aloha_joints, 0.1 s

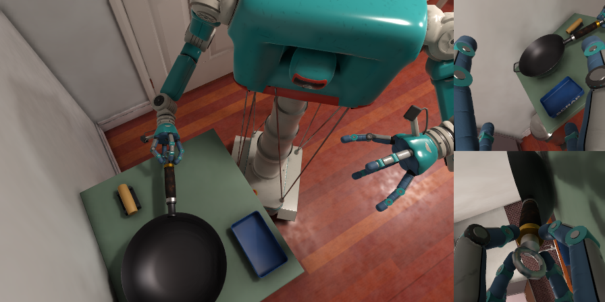R joints -32 18 8 107 131 -34 132, 334 -366 68, 94 35 0, -31 85 -43, 32, tips 0 -23 123, 22 0 123, 0 23 123, -23 0 123. L joints 31 37 -7 139 69 -72 104, 394 110 370, 46 -82 -34, -84 -52 13, 126, tips 0 73 123, 73 0 123, 0 -73 123, -73 0 123. Torso joints 536. Camera 643 -123 881, -42 -7 -90, -20 98 1
[0.548, 0.638, -0.116, 2.429, 1.201, -1.262, 1.820, 1.00, 0.000, 0.073, 0.123, 0.073, 0.000, 0.123, 0.000, -0.073, 0.123, -0.073, 0.000, 0.123, -0.566, 0.311, 0.144, 1.873, 2.294, -0.598, 2.308, 0.25, 0.000, -0.023, 0.123, 0.022, 0.000, 0.123, 0.000, 0.023, 0.123, -0.023, 0.000, 0.123, 0.536]

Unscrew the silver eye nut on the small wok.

[0.548, 0.638, -0.116, 2.428, 1.202, -1.262, 1.819, 1.00, 0.000, 0.073, 0.123, 0.073, 0.000, 0.123, 0.000, -0.073, 0.123, -0.073, 0.000, 0.123, -0.568, 0.336, 0.125, 1.876, 2.325, -0.574, 2.403, 0.25, 0.000, -0.023, 0.123, 0.022, 0.000, 0.122, 0.000, 0.023, 0.123, -0.022, 0.000, 0.122, 0.536]
